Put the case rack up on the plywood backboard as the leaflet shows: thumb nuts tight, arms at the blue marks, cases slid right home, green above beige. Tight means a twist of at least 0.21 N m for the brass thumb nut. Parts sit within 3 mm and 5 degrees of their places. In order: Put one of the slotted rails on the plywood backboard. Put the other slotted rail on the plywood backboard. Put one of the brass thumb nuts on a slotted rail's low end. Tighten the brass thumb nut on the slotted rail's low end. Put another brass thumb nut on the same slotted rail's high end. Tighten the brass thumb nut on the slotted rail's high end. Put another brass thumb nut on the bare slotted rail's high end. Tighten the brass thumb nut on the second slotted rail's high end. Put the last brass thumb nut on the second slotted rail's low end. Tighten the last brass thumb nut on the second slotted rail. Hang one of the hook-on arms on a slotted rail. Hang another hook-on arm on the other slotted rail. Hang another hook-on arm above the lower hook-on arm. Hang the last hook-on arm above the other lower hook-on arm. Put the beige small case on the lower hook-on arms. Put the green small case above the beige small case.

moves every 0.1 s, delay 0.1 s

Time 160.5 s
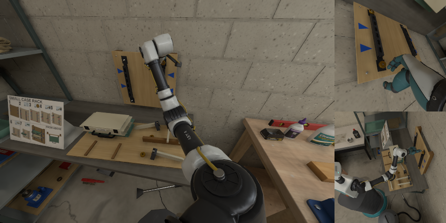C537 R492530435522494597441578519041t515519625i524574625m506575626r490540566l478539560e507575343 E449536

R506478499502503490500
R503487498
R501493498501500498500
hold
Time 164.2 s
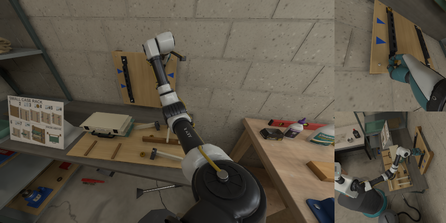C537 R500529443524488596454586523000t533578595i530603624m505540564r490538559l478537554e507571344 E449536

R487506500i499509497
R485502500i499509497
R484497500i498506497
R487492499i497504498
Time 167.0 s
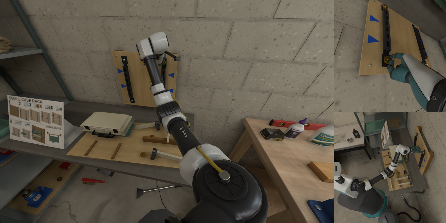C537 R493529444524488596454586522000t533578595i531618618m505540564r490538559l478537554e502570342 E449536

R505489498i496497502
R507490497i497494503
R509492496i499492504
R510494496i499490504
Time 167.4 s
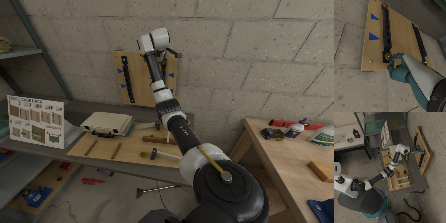C537 R494525443524488596453586522000t533578595i524620617m505540564r490538559l478537554e501567343 E449536

Ri501489505
R505498498i504490504
Ri505491504
Ri506493503
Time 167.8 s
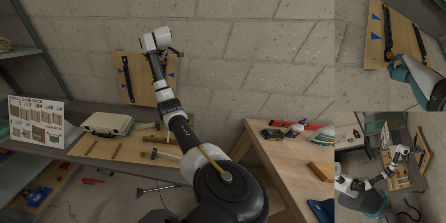C537 R496524443524488596453585522000t533578595i522609621m505540564r490538559l478537554e503567344 E449536

Ri506496502
R503501498i506497501
R506502497i506501499
R509504497i507503498
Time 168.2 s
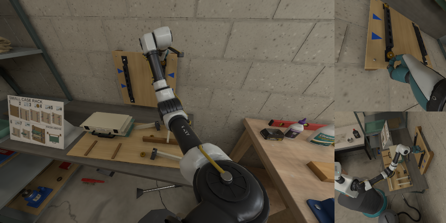C537 R497524443524488596453585522000t533578595i526602624m505540564r490538559l478537554e503567344 E449536

R508505497
R505507497i503505498
R501510498i502503499
R498510499i502504499
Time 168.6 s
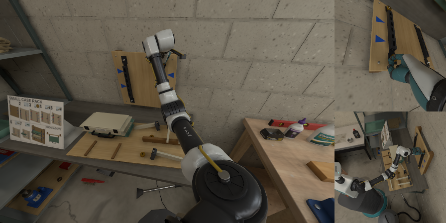C537 R500527443524488596454586522000t533578595i532602623m505540564r490538559l478537554e506570344 E449536

R495508499i499506498
R494506499i498507498
Ri497508498
Ri497510498
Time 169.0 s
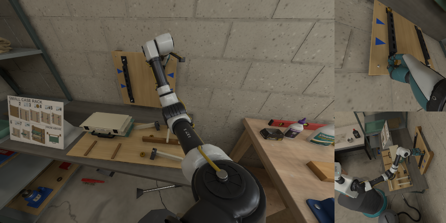C537 R499530443524488596454586523000t533578595i532600624m505540564r490538559l478537554e507572344 E449536

Ri497511497
Ri496512496
R494501500i498512496
R491502500i497513495
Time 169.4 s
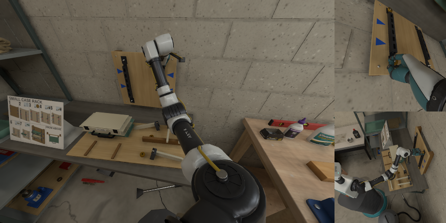C537 R499530443524487596455586523000t533578595i531602624m505540564r490538559l478537554e507573344 E449536

R487503501i497514495
R484502501i497515494
R481500501i496516494
R480497502i494516493
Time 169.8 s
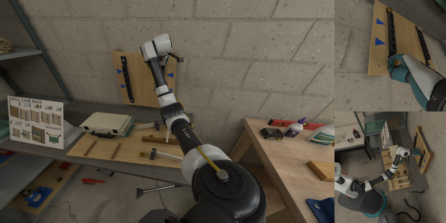C537 R497530443525487596456587523000t533578595i534604623m505540564r490538559l478537554e504572344 E449536

R480495502i491517493
R483492501i488517493
R484490499i485515494
R487490499i484513495
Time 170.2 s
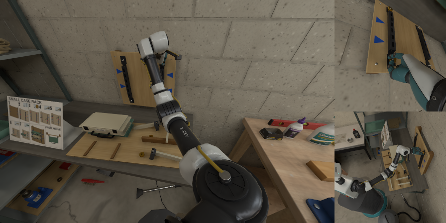C537 R495528444525487596458588523000t533578595i539612620m505540564r490538559l478537554e500569343 E449536

R489490498i482511495
R492490496i480510496
R495491495i478506497
R494492495i477505498
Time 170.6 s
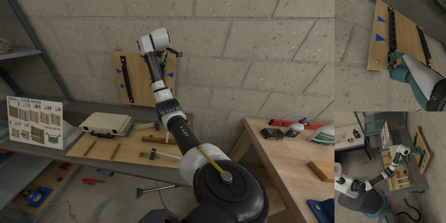C537 R496526443525487596459588523000t533578595i540620616m505540564r490538559l478537554e499567342 E449536

Ri476500500
Ri477499501
Ri476497502
Ri475496502
R492497496i475494503
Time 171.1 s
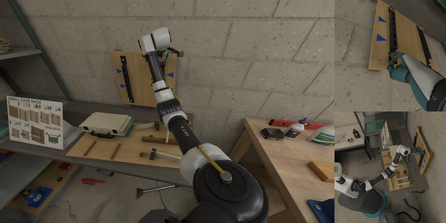C537 R497526443525487596459588522000t533578595i538622615m505540564r490538559l478537554e500567342 E449536

R497503495i475493503
R503508492i476492503
R506509488i478492502
R504505482i483492502
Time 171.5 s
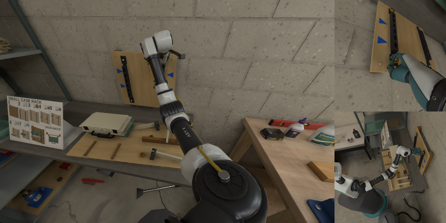C537 R500528442525487596458588523000t533578595i527616619m505540564r490538559l478537554e505571343 E449536

R498500475i489493502
R495497476i493492502
R498498486i509499502
R502499496i515503500
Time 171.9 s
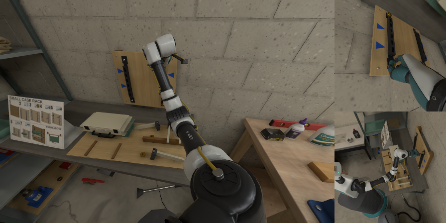C537 R501530435524487596455586523000t533578595i512606621m505540564r490538559l478537554e513577343 E449536

Ri514504499
Ri508502499
hold
hold
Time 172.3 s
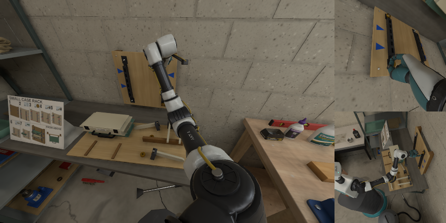C537 R501531434524488596454586522000t533578595i527609621m505540564r490538559l478537554e514578343 E449536

hold
R500496497
hold
hold
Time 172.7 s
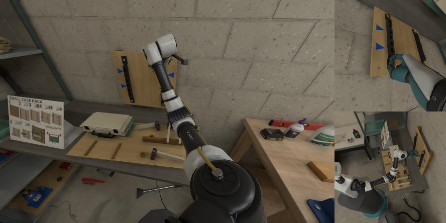C537 R501530434524488596454586522000t533578595i528610621m505540564r490538559l478537554e514577343 E449536

hold
Rt500499501
Rt499487514i499499501m500499510
Rt495462528i497498502m500508537r500500502l500500501
Rt489427529i496495503m500536556r500502505l501500502
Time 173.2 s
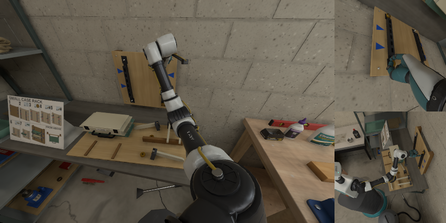C537 R501530434524488596454586522000t533571603i528609622m505539570r490538559l478537554e513577343 E449536

Rt487432517i496497502m501558548r500501505l501501504
Rt486445500i498498501m501553524
Rm500533504r500500502
Rm500516499r500501501
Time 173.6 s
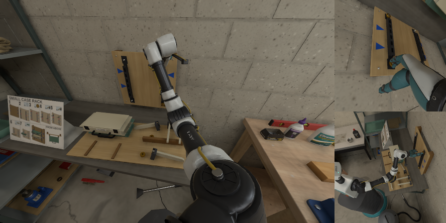C537 R501530434524488596454586522090t518496625i524606624m506595626r490539564l479538558e513577343 E449536

Rm500508500r500501501l500501501
R500498498t500503501i500497501m500497500r500501502
R496501497500499503500t500518501i500484501m500487500
R490504496499498507500
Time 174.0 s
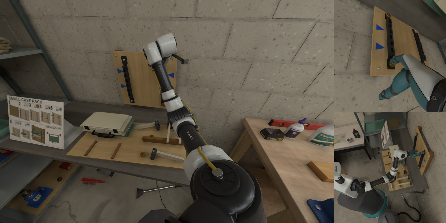C537 R501530434524488596453586522096t515490623i524604625m506602625r490540566l479539559e513577343 E449536

R486509497498497511500t500513500i500488500m500488500
R484515500497497514500t500513500i500489500m500488500
R484518504498496516500t500514500i500488500m500488500
R486517507499496516500t500508500i500488500m500488500
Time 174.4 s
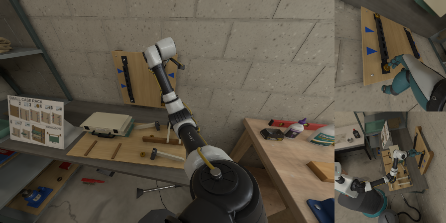C537 R495536434522495597439578518059t515510624i524585626m506585625r490540566l479539559e515580343 E449536

R489515507499496514500t500504500i500495500m500495500
R492512506499497511500t500502500i500496500m500495500
R495506503500498507500
R497501500500499503500t500503500i500497500r500500499
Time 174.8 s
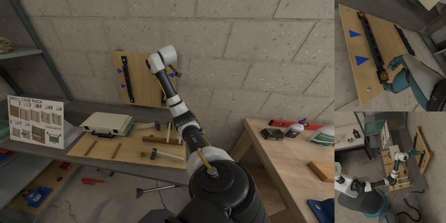C537 R491543437518500598426565514044t515517624i524576625m506576625r490540566l479539559e520583342 E449536

Rt500499500i500499500
Rt500505500i500497500m500498500
Rt500501500i500501500m500499500
Ri500501500
Ri500501500r500500501
R501499499t500499500
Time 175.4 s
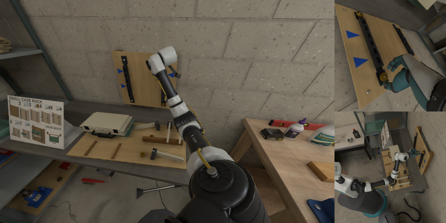C537 R490543438517500598425564513039t515520624i524574625m506574625r490540566l479539559e521583342 E449536

R501499500
hold
hold
hold
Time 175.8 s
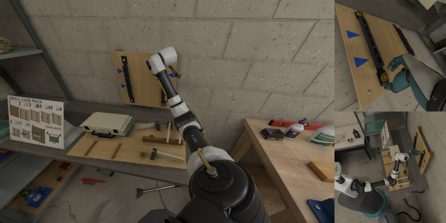C537 R491543438517500598425565513039t515520624i524574625m506574625r490540566l479539559e521583342 E449536

R502498505
R503498512
R503498516
R502497513t500505500i500495500m500496500
R502498508
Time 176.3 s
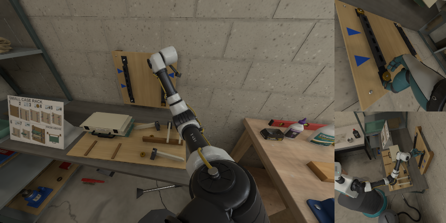C537 R492543443517500598425565513039t515520624i524574625m506574625r490540566l479539559e520581343 E449536

R501498503i500495500m500496500
Rt500504500i500495500m500496500
Rt500504500i500495500m500496500
Rt500504500i500494500m501496500
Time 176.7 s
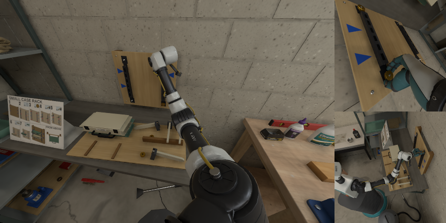C537 R492543446517500598425565513029t515524624i524568626m506569625r490540566l479539559e518579343 E449536

Rt500499500i500499500m501496500
Rt500507498i499496499m500497499r500500499
Rt502523493i498489496m499491496r500500497l500500498
R501497498t504537485i498482494m499485493
R500497498500500501500t504540482i497481492m499483492r500500497l501500497
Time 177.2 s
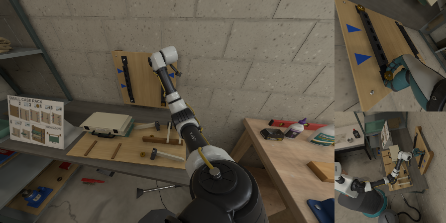C537 R492543446517500598425565513024t515526624i523565625m506565625r490540565l479539559e518580343 E449536

R500497498501500504500i497480493m499482492r500500497
R500498498502500509500l501501498
R500497498503500513500r500500497l501501498
R500497498503500517500r500500497l500500498
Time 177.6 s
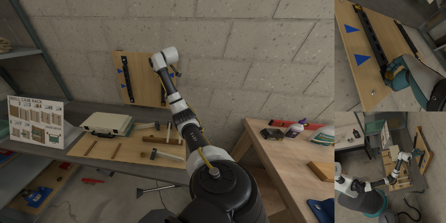C537 R492543445518500598421560514021t514528624i524564625m505566625r491540562l479540556e520580343 E449536

R499496498504500519500t507538482m500481491l500500498
R499496498504500519500i497482493r499501497l500500498
R499496498505500520500
R499495498505500520500t512538483m500479491l500501498
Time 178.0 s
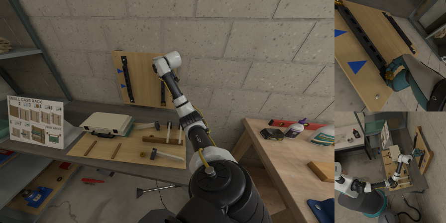C537 R492544445518501598409539516021t510529623i524562625m505567625r491540559l479540553e529583342 E449536

R499496498504500520500
R499495498504500519500t516537483r500501499
R499495498505500519500
R499495498505500518500t519538482m498479490r500502499l500501499
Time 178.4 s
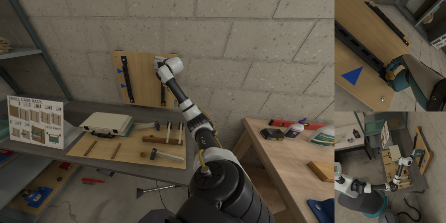C537 R492544445518501598402514517019t506529623i526561625m507567625r490541557l478541551e538585339 E449536

R500494498504500516500
R500494497503501512500t522538482
R499493497502501507500t523538482i495484493
R499493497502500504500t524538482m499478490
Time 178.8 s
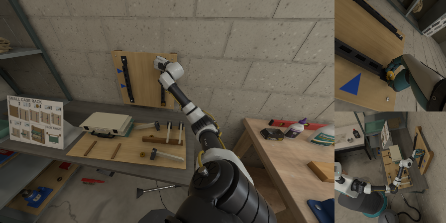C537 R492544445517501598402493517018t505530623i526560625m506567625r490542556l478542551e542586338 E449536

Rt525539481
hold
hold
R499494496t513521494i497491497m498488496
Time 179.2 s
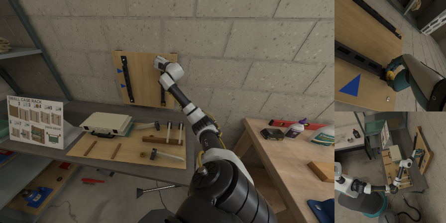C537 R492544445517501599402491517019t507529623i526560625m508567625r490543556l478542551e543587337 E449536

Rt499500500i500499500m500499500
R499494495t499498500i500502500m500502500
Rt500496500i500504500m501504500
R500496495t503490500i500510500m500510500r500499502l500499501
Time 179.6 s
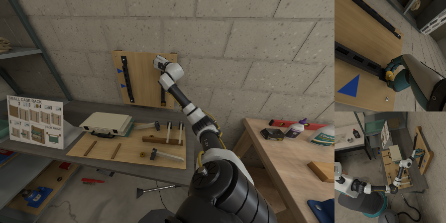C537 R491543444517500599402490517024t506527623i527563625m507568625r490543556l478542551e543587337 E449536

R500500495t506490500i498513499m499507500r500497503l501497503
R499500486t507494501i497510500m499503500r500498506l500499504
R496502474498500499500t505497501i497506500m499501500r500499504l500499503
R490512464493499497500t503500501r500500503l501499506
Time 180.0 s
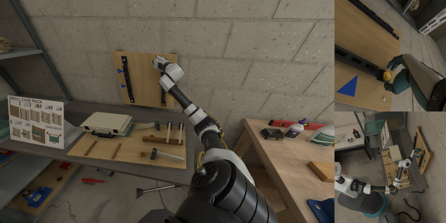C537 R491543441517500599402490517043t512517624i525575625m507575625r490540560l478540554e545587337 E449536

R485524459487498495500t502500500r500500502
R481534458481496494500r500500502
R480539458478495493500r500500502
R481542459477494492500r500500502
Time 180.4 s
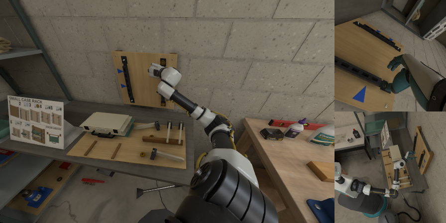C537 R485554426514518597401500514044t515517624i524576625m506576625r490540563l479539559e556583335 E449536

R481544458476493491500r500500502
R483543458476492492500
R484542457476492493500
R486542457477492493500
